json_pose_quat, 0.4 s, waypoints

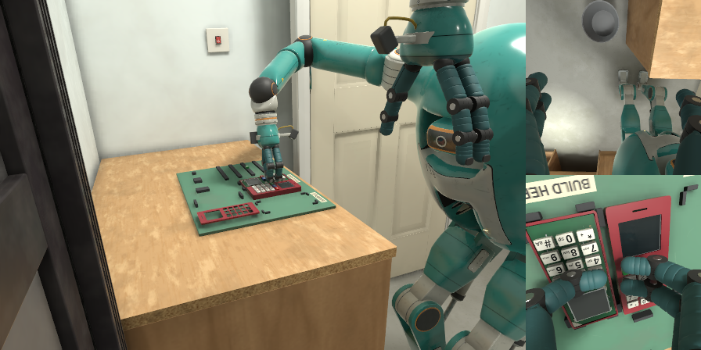R 460 -263 27, 2 22 -97, 8 97 22, 12, tips 0 -15 129, 12 15 131, -12 14 130. L 413 217 242, 0 0 -100, 0 -100 0, 126, tips 0 75 145, 12 -74 147, -12 -74 147. Base. Camera 735 570 354, -27 -90 -33, -95 31 -5
{"right": {"position": [0.460, -0.263, 0.027], "rotation": [0.006, 0.043, 0.993, 0.112], "gripper": 0.012, "thumb": [0.000, -0.015, 0.129], "index": [0.012, 0.015, 0.131], "middle": [-0.012, 0.014, 0.130]}, "left": {"position": [0.413, 0.217, 0.242], "rotation": [0.001, 1.000, 0.000, 0.000], "gripper": 0.126, "thumb": [0.000, 0.075, 0.145], "index": [0.012, -0.074, 0.147], "middle": [-0.012, -0.074, 0.147]}, "base": [0.000, 0.000, 0.000]}

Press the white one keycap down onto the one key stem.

{"right": {"position": [0.447, -0.262, 0.042], "rotation": [-0.001, -0.006, 0.996, 0.094], "gripper": 0.015, "thumb": [0.000, -0.017, 0.131]}, "left": {"position": [0.414, 0.217, 0.243]}}
